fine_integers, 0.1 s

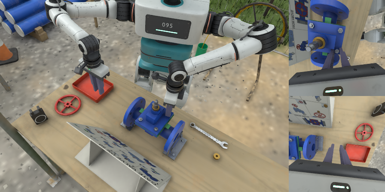R 419 -254 212, 0 0 -100, -37 -93 0, 24. L 424 85 169, 0 0 -100, -100 7 0, 23. Base. Camera 991 87 962, -61 -13 -78, -24 97 3
41863,-25360,21207,30817,-5984,49,2352,42361,8537,16864,21409,-22972,9,2295,0,0,0

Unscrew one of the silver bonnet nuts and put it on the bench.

41871,-25339,21185,30816,-5984,49,2352,42340,8634,17064,20903,-23434,8,3095,-24,-1,-2
